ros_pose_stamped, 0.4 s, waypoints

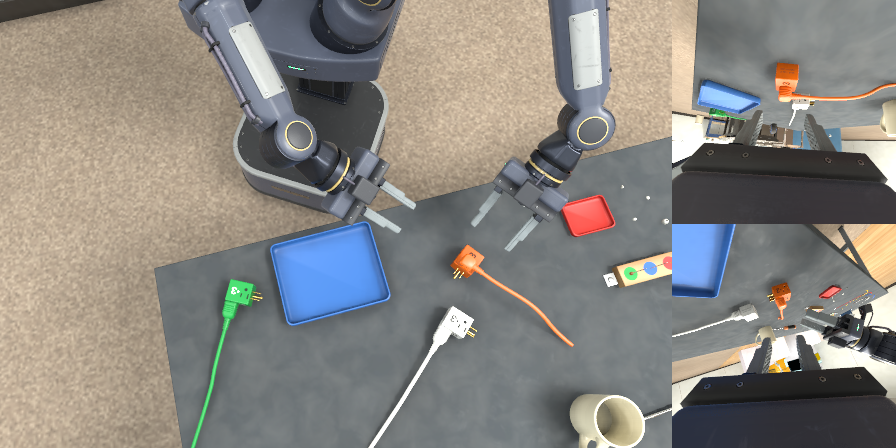R 484 364 173, 6 84 -54, -92 25 29, 35. L 442 531 114, 70 -27 -67, 36 93 -1, 60. Camera 750 348 936, -27 -10 -96, -31 95 -1
right_pose: {position: {x: 0.4840, y: 0.3640, z: 0.1727}, orientation: {x: -0.475, y: 0.736, z: 0.384, w: 0.291}}
right_gripper: {position: 0.0351}
left_pose: {position: {x: 0.4419, y: 0.5306, z: 0.1141}, orientation: {x: 0.164, y: 0.898, z: -0.077, w: 0.402}}
left_gripper: {position: 0.0598}

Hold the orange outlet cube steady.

finished: true
